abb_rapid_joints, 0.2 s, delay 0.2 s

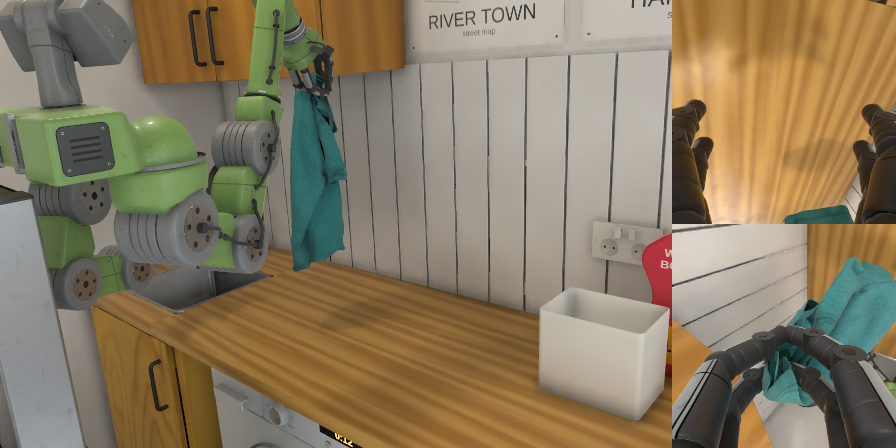R joints -25 64 73 19 119 149 -40, 599 38 1504, 63 28 -72, -76 4 -65, 0, tips 18 -3 147, 18 6 148, -18 6 147, -18 -11 148. L joints 28 -20 88 65 83 -159 -123, 485 349 1104, 34 -7 -94, 94 14 32, 126, tips 18 74 147, 18 -74 147, -18 -74 147, -18 74 147. Torso joints 760. Base. Camera -300 -1005 1567, 64 72 -27, 74 -67 -8
T_ROB_R: MoveAbsJ [-24.7,64.3,73.2,19.1,118.7,148.5,-40.4], vmax, fine, tool0;
T_ROB_R: g_MoveTo 0.0;
T_ROB_R: Set_thumb [18.4,-2.9,147.1];
T_ROB_R: Set_index [18.4,6.3,147.7];
T_ROB_R: Set_middle [-18.4,5.6,147.0];
T_ROB_R: Set_ring [-18.4,-11.2,148.2];
T_ROB_L: MoveAbsJ [27.8,-20.2,88.2,65.2,83.4,-158.7,-122.9], vmax, fine, tool0;
T_ROB_L: g_MoveTo 126.1;
T_ROB_L: Set_thumb [18.4,74.0,146.6];
T_ROB_L: Set_index [18.4,-74.1,146.5];
T_ROB_L: Set_middle [-18.4,-74.1,146.5];
T_ROB_L: Set_ring [-18.4,74.1,146.5];
Set_torso [759.9];
Set_base [0.0,0.0,0.0];

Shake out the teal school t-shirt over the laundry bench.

T_ROB_R: MoveAbsJ [-22.8,43.0,90.8,25.1,117.0,151.8,-44.1], vmax, fine, tool0;
T_ROB_R: Set_thumb [18.4,23.4,130.9];
T_ROB_R: Set_index [18.4,-31.1,122.4];
T_ROB_R: Set_middle [-18.4,-30.5,122.7];
T_ROB_R: Set_ring [-18.4,28.1,122.9];
T_ROB_L: MoveAbsJ [35.4,-16.9,89.4,55.6,99.3,-154.7,-128.4], vmax, fine, tool0;
Set_base [0.1,0.2,0.0];
